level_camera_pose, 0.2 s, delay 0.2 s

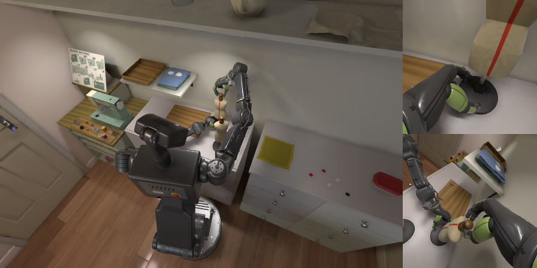R 68 824 943, 0 100 -1, -92 0 40, 29, tips 15 25 124, 24 69 125, 6 69 125, -10 41 65, -21 39 59. L 39 1120 942, 72 68 13, 9 9 -99, 66, tips 16 -5 124, 24 -87 125, 7 -87 125, -10 -40 66, -21 -39 60. Base. Camera 1147, -6 80 60, 100 7 0
R517706486500600499408500540029t500500500i500500500m500500500r500500500l500500500 L510780486572568513509509401066t500500500i500500500m500500500r500500500l500500500 B500500500

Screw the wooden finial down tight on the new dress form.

R518706486500600499410500543020t500505500i500496500m500496500r500500499 L510781486572569513509509401065t497497500m499498500
